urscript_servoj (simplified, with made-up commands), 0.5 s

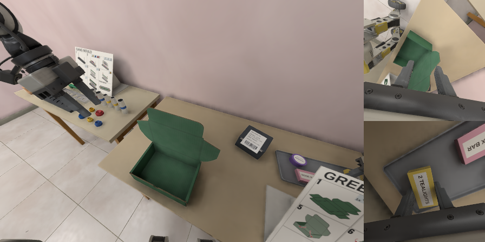R joints 69 78 -107 48 -66 60 -6, 321 -672 42, 1 0 -100, 50 87 0, 41. L joints 94 74 -76 109 -67 94 -50, 384 283 320, 0 -35 -94, 100 1 0, 44. Torso joints 470. Base. Head 3 46. Camera 121 4 544, 70 4 -72, 5 -100 0
right: servoj([1.2050, 1.3566, -1.8674, 0.8354, -1.1484, 1.0407, -0.1050])
right: rq_move(161)
left: servoj([1.6394, 1.2950, -1.3340, 1.9099, -1.1660, 1.6326, -0.8791])
left: rq_move(152)
set_torso([0.470])
set_base([0.000, 0.000, 0.0000])
set_head([0.0509, 0.7986])

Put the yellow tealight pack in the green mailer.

right: servoj([1.3997, 1.5644, -1.7625, 1.3636, -1.4958, 1.2142, -0.0204])
right: rq_move(170)
set_base([0.000, 0.000, 0.0003])
